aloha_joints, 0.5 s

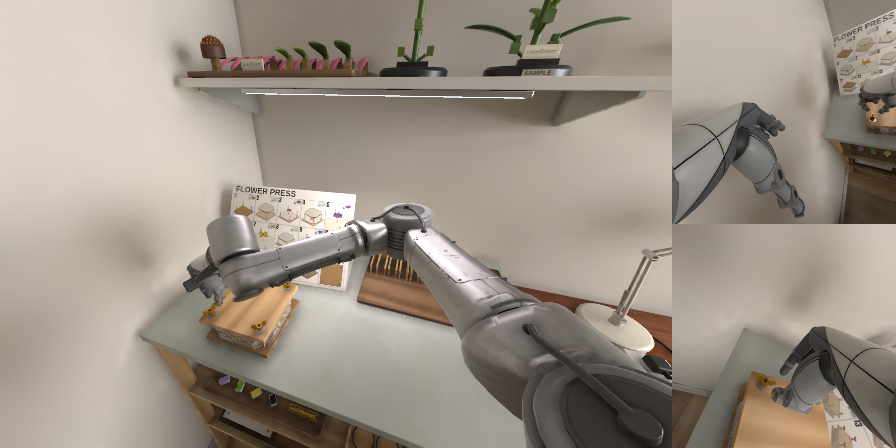R joints 75 39 -72 116 46 -71 67, 624 40 122, 4 3 -100, 86 50 5, 11, tips 15 31 133, 17 70 135, 7 48 72, -11 43 67. L joints 102 94 -66 113 -85 83 -135, 503 303 379, 0 0 -100, -100 0 0, 104, tips 9 10 133, 25 -112 135, 6 -113 135, -11 -113 131. Torso joints 685. Base. Head -27 30. Camera 136 -39 558, 77 -39 -51, -45 -89 0
[1.774, 1.646, -1.149, 1.974, -1.479, 1.446, -2.360, 1.00, 0.009, 0.010, 0.133, 0.025, -0.112, 0.135, 0.006, -0.113, 0.135, -0.011, -0.113, 0.131, 1.311, 0.678, -1.265, 2.025, 0.794, -1.238, 1.176, 0.11, 0.015, 0.031, 0.133, 0.017, 0.070, 0.135, 0.007, 0.048, 0.072, -0.011, 0.043, 0.067, 0.685, 0.000, 0.000, 0.000, -0.467, 0.528]

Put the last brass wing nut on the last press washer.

[1.774, 1.646, -1.149, 1.974, -1.480, 1.446, -2.360, 1.00, 0.009, 0.010, 0.133, 0.025, -0.112, 0.135, 0.006, -0.113, 0.135, -0.011, -0.113, 0.131, 1.320, 0.687, -1.257, 2.032, 0.810, -1.244, 1.171, 0.12, 0.015, 0.031, 0.134, 0.016, 0.070, 0.136, 0.007, 0.048, 0.079, -0.011, 0.043, 0.071, 0.685, 0.000, 0.000, 0.000, -0.467, 0.528]
